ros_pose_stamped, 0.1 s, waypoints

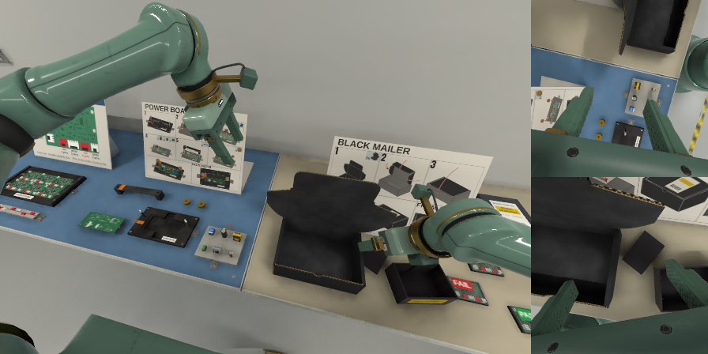R 399 -207 175, 35 12 -93, 35 -94 1, 105. L 447 168 356, 15 -25 -96, -99 1 -15, 60. Base. Camera 113 17 633, 68 16 -72, 23 -97 0
right_pose: {position: {x: 0.3991, y: -0.2073, z: 0.1753}, orientation: {x: -0.966, y: -0.174, z: -0.189, w: 0.029}}
right_gripper: {position: 0.1055}
left_pose: {position: {x: 0.4474, y: 0.1677, z: 0.3558}, orientation: {x: 0.691, y: -0.708, z: 0.142, w: 0.033}}
left_gripper: {position: 0.0601}
base: {forward: 0.0000, left: 0.0000, turn_left: 0.000}

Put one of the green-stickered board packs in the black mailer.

right_pose: {position: {x: 0.4097, y: -0.2475, z: 0.1223}, orientation: {x: -0.913, y: -0.359, z: -0.182, w: 0.065}}
right_gripper: {position: 0.1100}
left_pose: {position: {x: 0.4481, y: 0.1689, z: 0.3555}, orientation: {x: 0.691, y: -0.708, z: 0.141, w: 0.033}}
base: {forward: -0.0001, left: 0.0006, turn_left: -0.001}
